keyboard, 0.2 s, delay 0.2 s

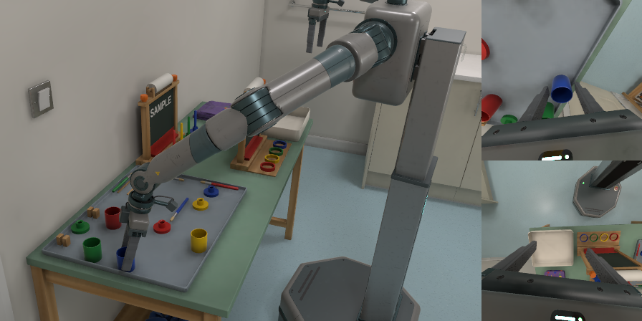R 350 481 2057, 0 100 1, -46 0 -89, 128. L -275 868 1061, -25 97 -7, 25 0 -97, 66. Base. Camera 1671, 3 46 89, 100 -6 0

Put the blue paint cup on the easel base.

L> x5
